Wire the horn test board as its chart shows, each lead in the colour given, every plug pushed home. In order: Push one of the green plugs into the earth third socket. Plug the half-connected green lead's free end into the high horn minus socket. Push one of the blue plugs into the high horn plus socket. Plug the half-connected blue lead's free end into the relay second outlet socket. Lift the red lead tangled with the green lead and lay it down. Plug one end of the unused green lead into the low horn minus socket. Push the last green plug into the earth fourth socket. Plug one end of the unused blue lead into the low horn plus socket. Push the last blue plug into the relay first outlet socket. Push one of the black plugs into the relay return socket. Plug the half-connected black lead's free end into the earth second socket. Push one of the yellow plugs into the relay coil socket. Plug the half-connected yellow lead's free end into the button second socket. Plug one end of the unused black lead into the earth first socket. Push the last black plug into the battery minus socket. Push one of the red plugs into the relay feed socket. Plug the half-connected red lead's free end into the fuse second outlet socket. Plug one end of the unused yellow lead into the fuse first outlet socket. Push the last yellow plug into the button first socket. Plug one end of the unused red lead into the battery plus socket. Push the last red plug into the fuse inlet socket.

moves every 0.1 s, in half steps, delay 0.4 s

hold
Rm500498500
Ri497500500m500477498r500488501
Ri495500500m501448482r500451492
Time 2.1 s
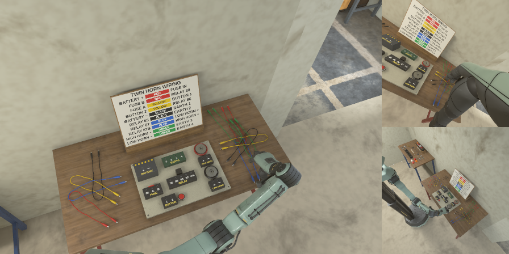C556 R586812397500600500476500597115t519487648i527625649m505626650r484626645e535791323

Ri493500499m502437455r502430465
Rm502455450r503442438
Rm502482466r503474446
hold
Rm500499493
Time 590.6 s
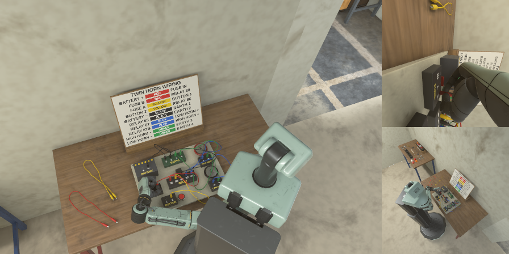C556 R471881413564560549441498581000t520544629i525566633m508554576r486552567e540847355

R499498498t500496500i499503500
R495492496t501492501i499508499m500499504r500499504
R489478492497500504500t501492501i499510498m500499507r501497507
R485464488495500507500t501496500i499506498m500500507r501498509
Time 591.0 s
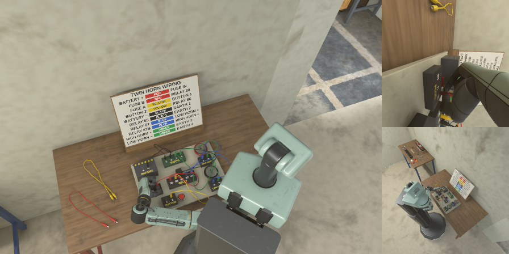C556 R471881413564560548441498581000t520543629i524568633m508554576r486552567e540847355

R482450487492500511500t501500499i500501499m500500507r500499507
R483444489491500514500t501502500m500500506r500500505
R486454491492500511500t500502500m500500505
R492468493495500507500t500501500r500500502
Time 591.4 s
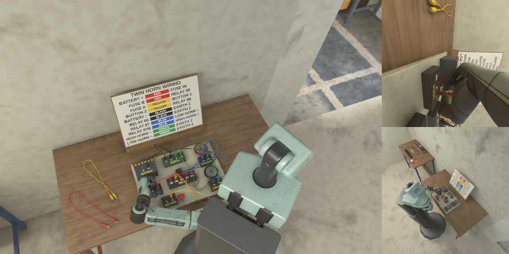C556 R469878412563562548441498581011t521535629i523577631m508553581r486549572e539846355

R495484496497500504500
hold
R500500500500500500500
hold
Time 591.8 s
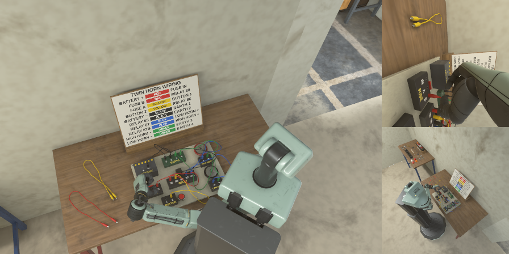C556 R466868409557569544441498581009t522536629i523576631m508553588r487549579e537846355

hold
B500500504
B500500511
B500500519
B500500526
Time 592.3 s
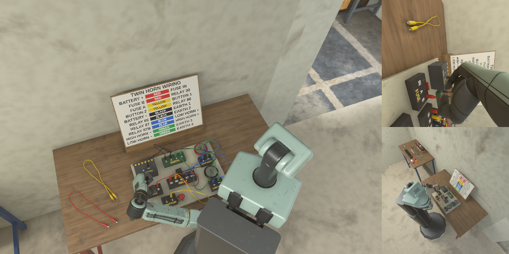C556 R465867409556570543441498581009t522537629i523576631m508553589r486549579e536846355

B500500533
R499500498 B500500540
B500500546
B500500551
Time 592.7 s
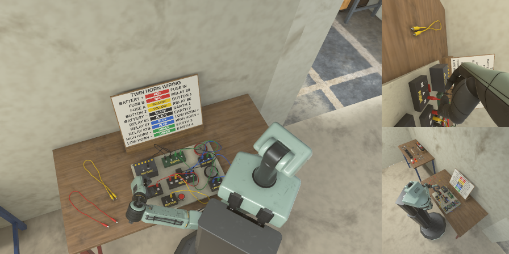C556 R462867404554570546437498577009t522537629i523576631m508553589r486549580e535846354

B500500556
B500500560
B500500563
B500500565
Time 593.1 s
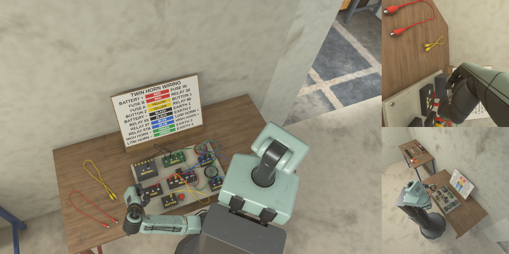C556 R453867390547570553427498568009t522537629i523576631m508553589r486549580e533846351

B500500566
B500500567
B500500567
B500500566
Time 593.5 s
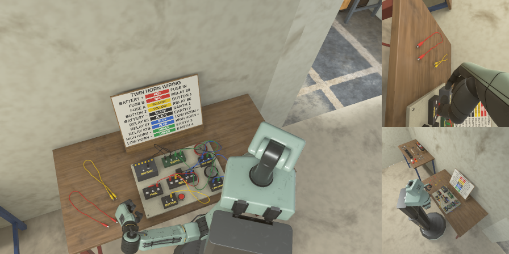C556 R445867369536570561415498553009t522537629i523576631m508553589r486549580e531846346

B500500563
B500500560
R500500500 B500500557
B500500552
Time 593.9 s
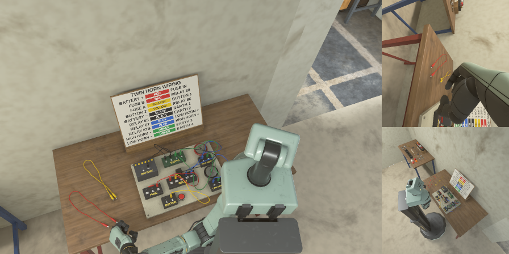C556 R440867346523570567406498534009t522537629i523576631m508553589r486549580e529846340

B500500547
B500500541
B500500535
B500500528
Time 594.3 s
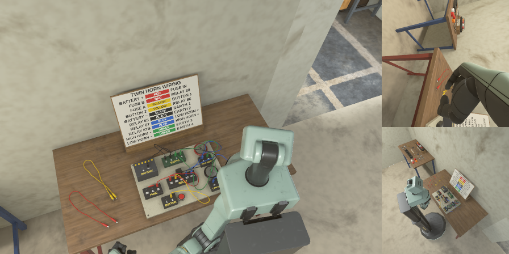C556 R440867325511570570402498518009t522537629i523576631m508553589r486549580e529846335

R501500502 B500500520
B500500513
R499500503
hold
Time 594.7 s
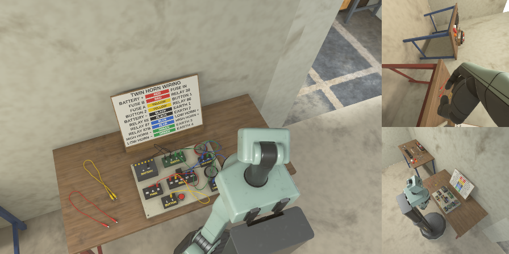C556 R442867312503570571400498507009t522537629i523576631m508553589r486549580e529846332

hold
hold
R497500511498502501500t500498500i500502500
R493502526494506501500
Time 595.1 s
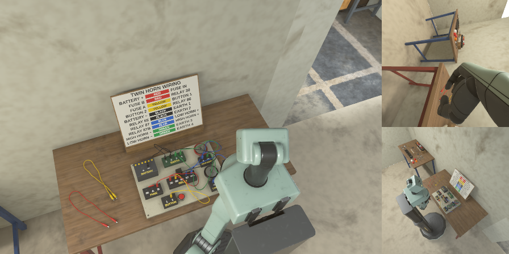C556 R442867310501570571400498504009t522537629i523576631m508553589r486549580e529846332

R486504548489510501500
R480504566486514503500
R476504584482520505500
R473506595479522507500
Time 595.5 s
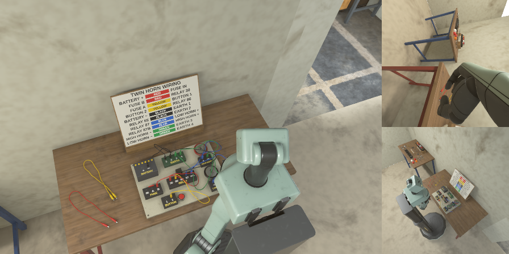C556 R442867312503572569400498506011t522535629i523578631m508553589r486549580e529846333

R470506599478522509500
R471508601480522510500
R471508601480522510500
R471506601479522511500
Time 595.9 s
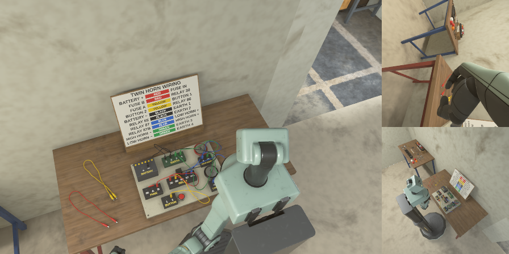C556 R437869329509581558402497521012t522535629i523578631m508553589r486549580e529847340

R472506602480522513500
R472508602482522514500
R471508601483522515500
R471506601483522515500
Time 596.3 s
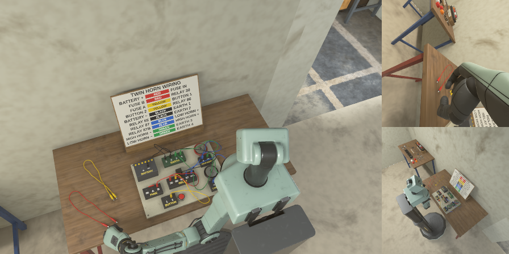C556 R430871351512590542407495538012t522535629i523578631m508553589r486549580e529848346

R471508601483522515500
R472508598486522516500
R475506587488518515500
R480504574489514514500
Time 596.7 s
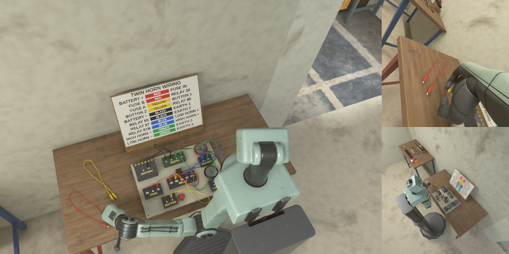C556 R424873372509596526416493554012t522535629i523578631m508553589r486549580e527848352

R485504553494512510500
R490502532497508506500
R496500513
hold
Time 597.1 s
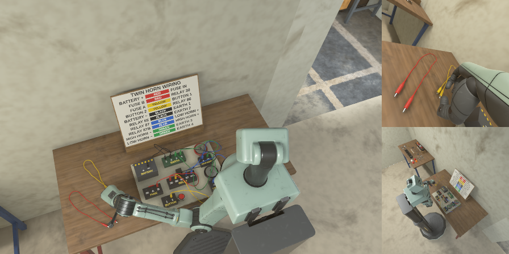C556 R418874391501599515425491566012t522535629i523578631m508553589r486549580e524847357

hold
hold
R499518503497502515500t500501500i500499500
R499536507492502531500t500504499i500496499m500499499r500500499
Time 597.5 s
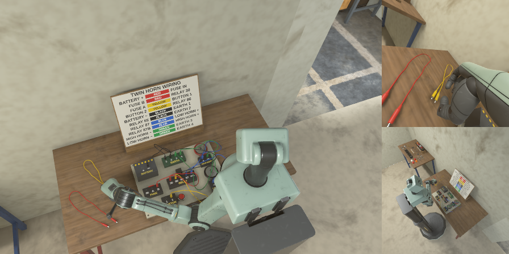C556 R416875395499599513428490569012t522535629i523578631m508553589r486549580e523847358

R502546512489500540500t500501500i500499500m499500500r500499500
R502548512489500544500t501503499i501497499m500500499r500500499
R502548508493500538500t500499500i500501500m500500501r500500501
R502544504495500525500
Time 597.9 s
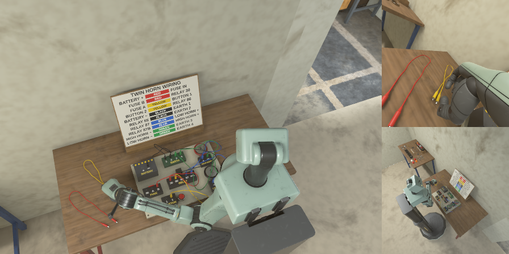C556 R416878396488599510430485570010t522536629i523577630m508553589r486549579e529848358

R501538502498500513500
R501532502
R497522506501500502500
R491512514
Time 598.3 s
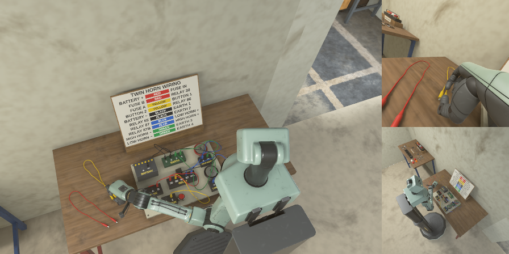C556 R415888397464593504435472571008t522537628i524576630m508552589r486549580e541850356

R484504517
R483502520
R481502516
R480500510t500500501
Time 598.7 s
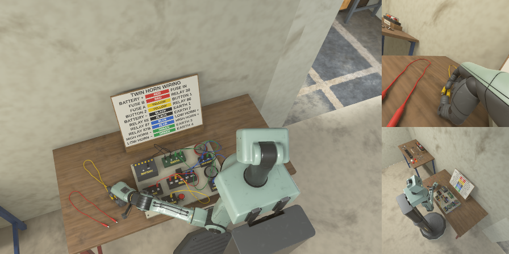C556 R414893399462592504436470571009t522536628i524577630m508552589r486549580e541850356

R479500507
R475500504
R470502500
R469502496
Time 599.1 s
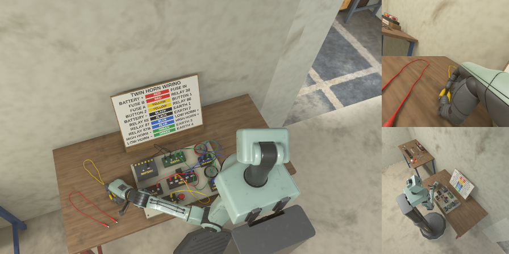C556 R410893402462592504436471571010t522536628i524577630m508552589r486549580e537849358

R468500494
R468498494
R476486497
R490470498
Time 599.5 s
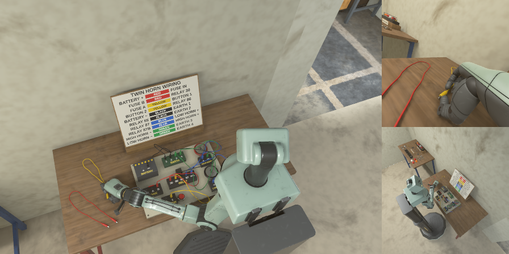C556 R404893402462592504436471571010t522536629i524577630m508552589r486549580e531848359

R501468502497490499500
R506482503493476499500
R508494507491468500500
R509498509490466498500
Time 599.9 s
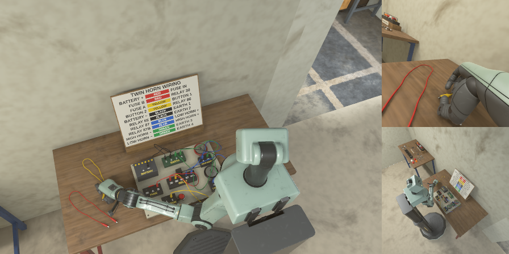C556 R399890401462592504436471571009t522536629i524577630m508552589r486549580e527847360

R509500509492464497500
R508500507492464497500
R509502509488460495500
R510502511487454493500
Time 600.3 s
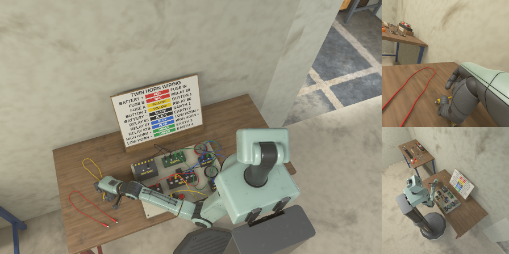C556 R400888402464593490422475557009t522536629i524577630m508552589r486549580e527847363

R510500511489448492500
R512502510488446490500
R512502510487446489500
R514500509489446488500
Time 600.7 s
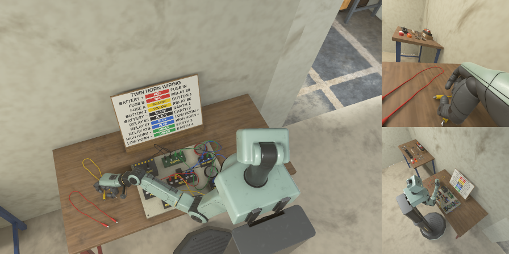C556 R403888403473593474407482532009t522536629i524577630m508552589r486549580e522845370

R512500510493450486500
R511502508495454487500
R510502506496458488500
R510500506496464488500
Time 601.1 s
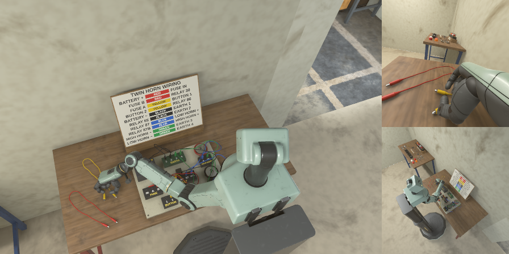C556 R406888404493591459401490493009t522536629i524577630m508552589r486549580e509837384

R507500505497468490500
R506500503498474492500
R505498502500484496500
hold
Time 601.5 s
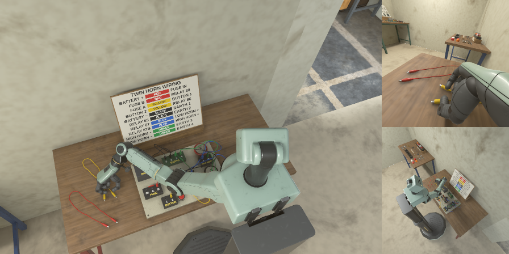C556 R409889406514589457407497463009t522536629i524577630m508552589r486549580e495824395

hold
hold
R497500499503498501500t500500499
R496502500505492502500t500502499i500498500m500500499r500500499
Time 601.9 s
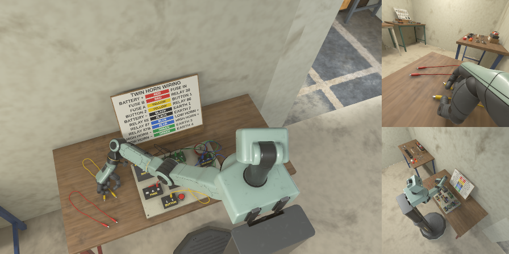C556 R411888406523588459413500451009t522536629i524577630m508552589r486549580e488816400

R496500500510484506500t500501500i500499501m499500500r500499500
R496498500514476509500t500502500i500499500m500500499r500500499
R493498499514474511500t500499500m500500501r500500501
R493498499514476511500t500499500
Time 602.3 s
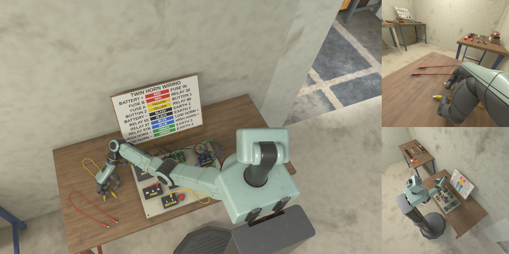C556 R410889406523589461414500449009t522537628i524576630m508552589r486549580e487815400

R497500499511482508500i500501500
R497500499505488506500
R499500498502494504500r500500499
R500500500
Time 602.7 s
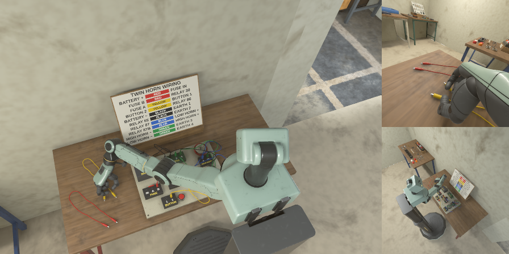C556 R409889407522594475425500434008t522537629i524576630m508552589r486548580e485813399

hold
hold
R504502498498500501500
R507508496496502505500
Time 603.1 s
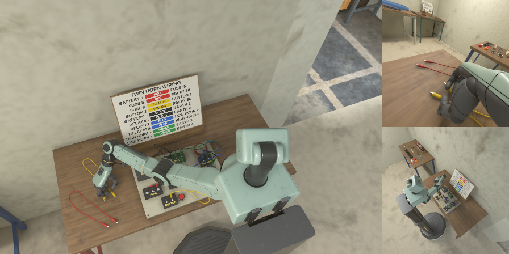C556 R408889407521596479429500430009t522536629i524577630m508552590r486548580e484813398

R510516493494502505500
R513520491495502507500
R508520494497502506500
R505522497
R502514499
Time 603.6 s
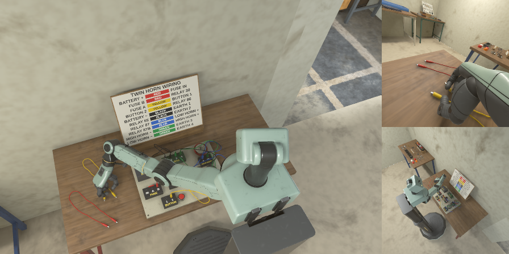C556 R409890406518596477428497430009t522536629i524577630m508552590r486548579e486815398

R502510499
hold
R500504500
hold
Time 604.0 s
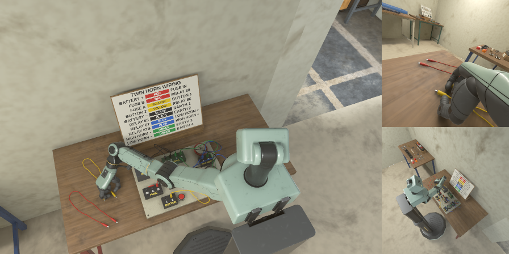C556 R411895405515595475428493431009t522536629i524577630m508552590r486548579e488817397

hold
hold
R502506499t499500501
hold
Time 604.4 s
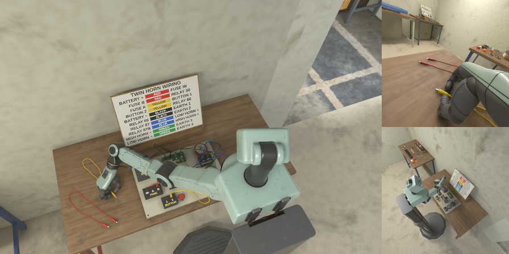C556 R411895405515596475428493431009t523537628i524577630m508552590r486548579e487816398

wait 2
Rt499502501i500497500
Rt499503500i500495500
hold
Ri500495500
Ri501495500
Rt500501501i501495500
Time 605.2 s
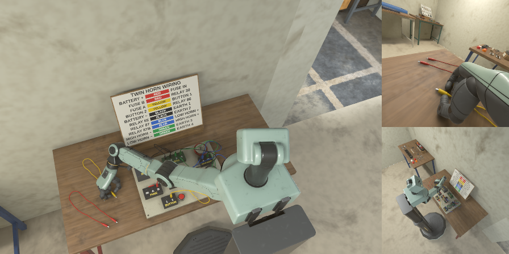C556 R411895405515596475428494431007t523538628i524575631m508552590r486548579e487816398

Rt500502501i501495500
Rt499503501i500495500
Rt500499501i500499500
Rt499501499i500498498m500500499r500500499
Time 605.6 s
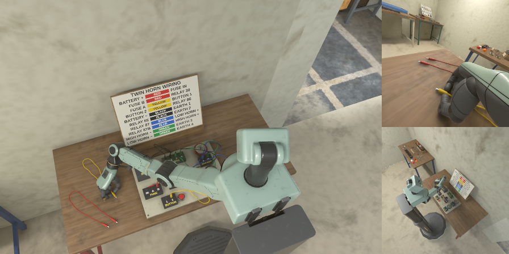C556 R411895405515596475428493431001t523540628i525569631m508552590r486548579e487816398

Rt500503499i501497498m500500496r500500497
Rt500503499r500500496
R501502497t500504500m500500496
R501500497i500497498m500500496r500501497
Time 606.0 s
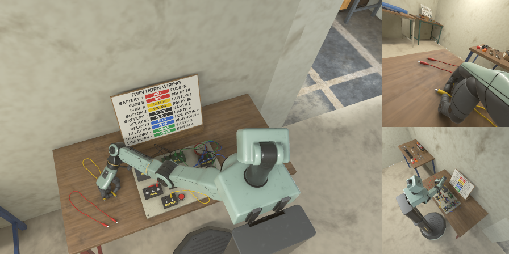C556 R411895405515596475428493431000t523541628i525566631m508552590r486548579e487816398

R499496498t500504499r500501497
R500490500m500500497
R500482500i501496499r500501498
R501476502i501497499m500500498r500501498
